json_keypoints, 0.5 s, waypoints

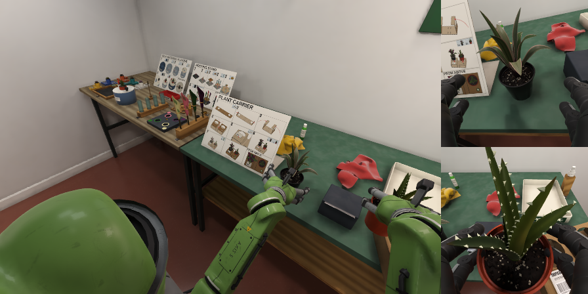R 653 -48 1100, 86 7 -50, 8 -100 0, 74, tips 18 -45 147, 18 45 146, -18 49 146, -18 -48 146. L 636 231 1008, 90 17 -40, 8 -97 -23, 125, tips 18 71 147, 18 -71 147, -18 -70 147, -18 71 146. Base. Head 42 36. Camera 98 59 1531, 60 54 -59, 67 -74 0
{"right": {"points": [549.9, -56.1, 1159.8, 649.7, -0.8, 1099.8, 657.2, -94.9, 1099.8], "thumb": [18.5, -45.2, 146.5], "index": [18.4, 45.2, 146.5], "middle": [-18.4, 48.7, 146.4], "ring": [-18.4, -48.5, 146.4]}, "left": {"points": [528.3, 210.6, 1056.4, 641.8, 160.6, 990.9, 630.5, 301.2, 1024.9], "thumb": [18.0, 70.6, 146.8], "index": [18.4, -70.5, 146.5], "middle": [-18.4, -70.4, 146.7], "ring": [-18.4, 70.5, 146.5]}, "base": [0.0, 0.0, 0.000], "head": [0.734, 0.623]}

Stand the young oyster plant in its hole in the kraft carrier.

{"right": {"points": [549.5, -56.1, 1160.4, 649.4, -0.8, 1100.4, 656.9, -95.0, 1100.4], "thumb": [18.5, -45.0, 146.5], "index": [18.4, 45.7, 147.1], "middle": [-18.4, 7.2, 138.4], "ring": [-18.4, -7.1, 138.4]}, "left": {"points": [532.4, 177.3, 995.1, 666.9, 147.3, 969.4, 619.5, 284.2, 969.8], "thumb": [18.0, 70.2, 146.0], "index": [18.4, -70.6, 147.0], "middle": [-18.4, -70.2, 146.3]}, "base": [0.1, 0.0, 0.000]}
